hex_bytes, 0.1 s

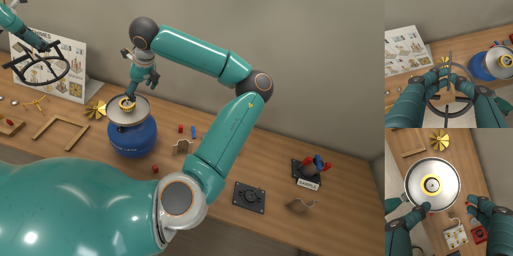R -120 462 504, -15 97 21, 55 -9 83, 69, tips 0 -44 145, 12 43 147, -12 43 147. L -427 373 573, 26 89 39, 82 1 -57, 0, tips 0 8 145, 12 -7 146, -12 -7 146. Camera 1502, 9 79 61, 99 -11 0

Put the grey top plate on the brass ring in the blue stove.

7288C17DB78C8457F57188008008008008008008008008008007FF800800800800FFF800800800800800800800800800
